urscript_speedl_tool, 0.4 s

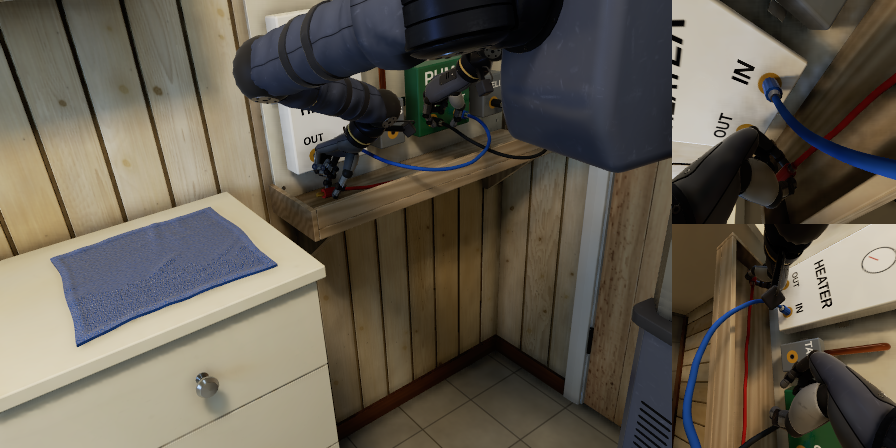R 208 349 1183, 11 88 46, -97 0 22, 17, tips 15 25 124, 15 69 126, 6 44 74, -10 40 66, -21 39 59. L -54 440 1069, -35 92 -19, 55 4 -83, 6, tips 15 -32 124, 15 -62 125, 7 -44 72, -10 -40 64, -21 -39 58. Base. Camera 482, -4 44 90, 99 10 0

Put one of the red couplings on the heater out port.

speedl(in_tool([0.002, 0.002, 0.003, 0.02, 0.00, 0.04]), a=5) # right
rq_move(210) # right
set_thumb([0.000, 0.000, 0.000]) # right
set_index([0.000, 0.000, 0.000]) # right
set_middle([0.000, 0.000, 0.000]) # right
set_ring([0.000, 0.000, 0.000]) # right
set_little([0.000, 0.000, 0.000]) # right
speedl(in_tool([-0.216, -0.011, -0.033, 0.08, -0.27, 0.04]), a=5) # left
rq_move(255) # left
set_thumb([-0.004, 0.018, 0.006]) # left
set_index([-0.004, -0.019, 0.008]) # left
set_middle([0.000, -0.001, -0.009]) # left
set_ring([0.000, 0.000, -0.009]) # left
set_little([0.000, -0.003, -0.004]) # left
set_base([0.000, 0.000, 0.000])
